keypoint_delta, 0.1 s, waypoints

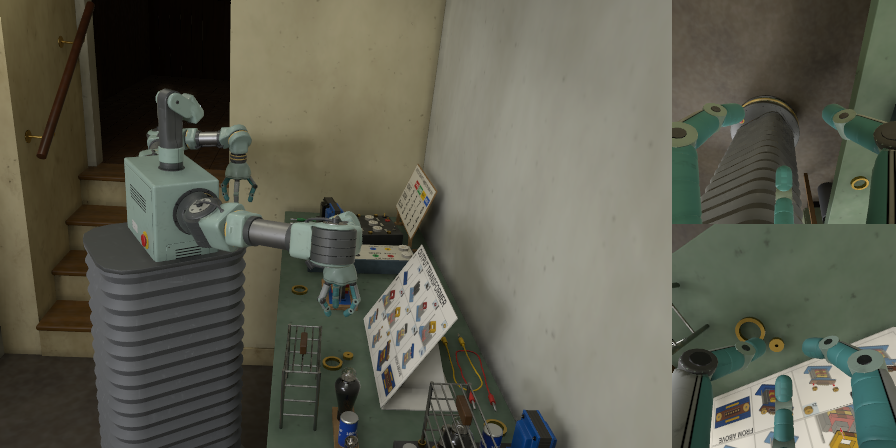R 64 793 1395, 0 100 -1, 80 0 60, 40, tips 0 -28 147, 24 14 147, -24 14 147. L -308 730 2037, 1 100 1, 84 -1 54, 81, tips 0 48 146, 42 -25 146, -42 -24 147. Base. Camera 1779, 3 36 93, 100 -8 0

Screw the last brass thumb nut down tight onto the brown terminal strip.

R530560476493500537508500465t500500500i500500500m499500500 L500500500496500497504500502t500500500i500500500m500500500 B500500500
